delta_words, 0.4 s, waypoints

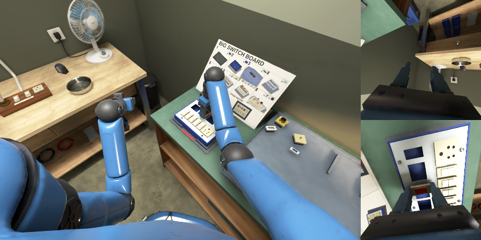R 130 627 512, -1 100 0, -74 -1 -67, 47. L -242 535 502, -7 62 78, -100 0 -9, 50. Base. Camera 702, 0 80 60, 100 0 0

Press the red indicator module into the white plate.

R down 23 near 1 tipaway 0 close 10 B500500500
